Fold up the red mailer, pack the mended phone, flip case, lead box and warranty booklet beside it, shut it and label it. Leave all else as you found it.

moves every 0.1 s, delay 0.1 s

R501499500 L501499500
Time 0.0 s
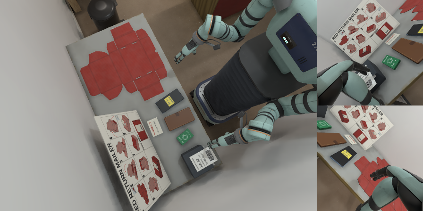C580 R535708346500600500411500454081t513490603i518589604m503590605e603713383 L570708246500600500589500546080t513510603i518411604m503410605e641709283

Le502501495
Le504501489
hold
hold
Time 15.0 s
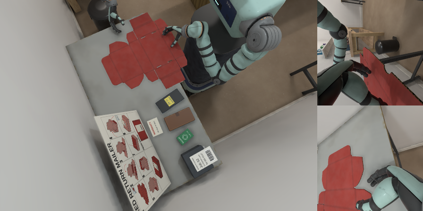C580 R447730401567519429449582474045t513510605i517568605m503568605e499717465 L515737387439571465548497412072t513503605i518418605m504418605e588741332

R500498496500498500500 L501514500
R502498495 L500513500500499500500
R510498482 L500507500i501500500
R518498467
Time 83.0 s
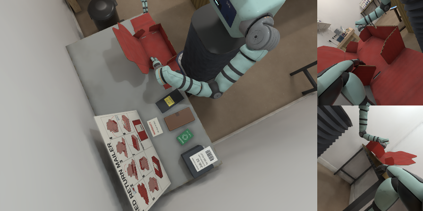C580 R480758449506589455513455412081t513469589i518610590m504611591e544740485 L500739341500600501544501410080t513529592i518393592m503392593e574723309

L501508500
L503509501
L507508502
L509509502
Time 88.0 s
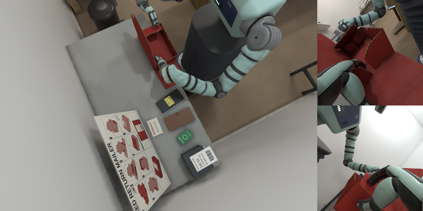C580 R496725403532570436531428438046t513511604i518568605m503571605e533742467 L506742344498600500543501410080t508528591i517394592m502391591e580727310

R503506492507500503500 Lt505487509i500508505
R502505493510500504500m501496500
R502502495512500506500m500497500
R502500496513500507500e490495502
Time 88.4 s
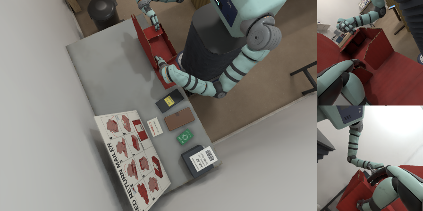C580 R497728400528578444535438430046t513511604i518569605m504569605e531741467 L506742344498600500543501410080t507528591i517394592m502391591e580727310

R501500496514500507500i500499500e487494502
R501500496515500507500m500498500e485493504 Lt505488508m502505503
R501500497515500507500 Li500507504
R500501497514500507500i500499500m500498500
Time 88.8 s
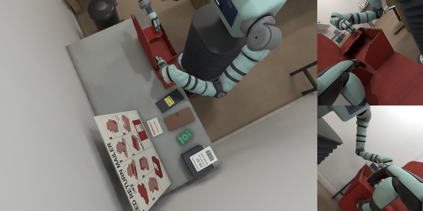C580 R497728400519590462540457419045t513510604i518568605m504568605e525737469 L506742344498600500543501410080t507528591i517394592m502391591e580727310

R500504498514500507500 Lt505489508m502504503
R500504499513500506500
R500502499 L501512499
hold
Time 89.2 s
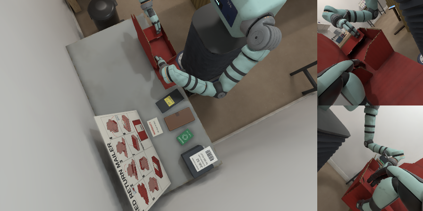C580 R497730400510597479543477413044t513511604i518568605m504567605e519734471 L506742344498600500543501410080t507529591i517394592m502391591e580727310

Lt505489507
hold
R500501500502500500500t500504500i500496500m500500501
R499504500504500502500t500505500i500495500 Li500506504
R499507500506500503500t500505500i501500500
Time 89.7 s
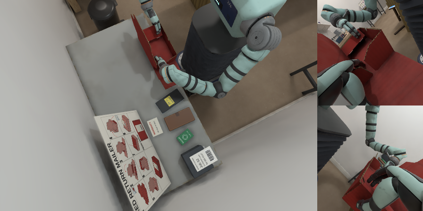C580 R497730400509598482544480412041t513513604i518566605m504567606e519734471 L506742344498600501543501410080t508528591i517394593m502391591e580727310

R499508500508500504500t500504500i500501500e496498499
R499508500510500505500t500504500e494496498
R500506500511500505500t500504500e491494500 Lt505491507i500506503
R500506501511500505500t500504500
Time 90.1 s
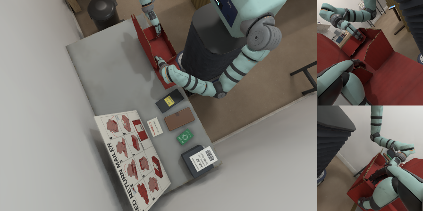C580 R497733400503600494544494411037t513517604i518567605m504567606e516732471 L506742344498600501543501410080t508528591i517394593m502391591e580727310

R499505500510500505500t500504500
R499504500508500504500 Lt505490507
R498503500506500502500t499503500
R498501499503500501500t499503500
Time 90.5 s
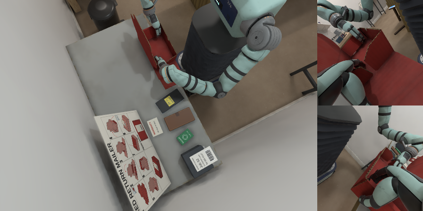C580 R497735401496600508544508411033t513521604i518567605m504567606e512728471 L506742344498600501543501410080t508529591i517394592m502391591e580727310

Rt500501500i500499500m500498500
R499500499t501514495i500489498m500493498
Rt503527489i500480496m500489497
Rt504533484i499477494m500487496
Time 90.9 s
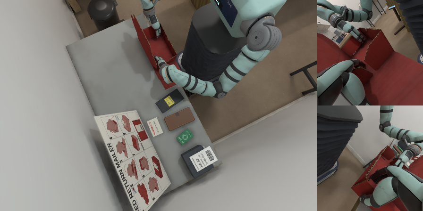C580 R496736401495599509544510411022t514526603i518560604m504561604e511728471 L506742344498600501543501410080t508529591i517394593m502391591e580727310

Ri499484496
Rt503532484i499485495m500493498
R502498496500500500500t503531484i500487496m500494499
Rt503531483i500489496
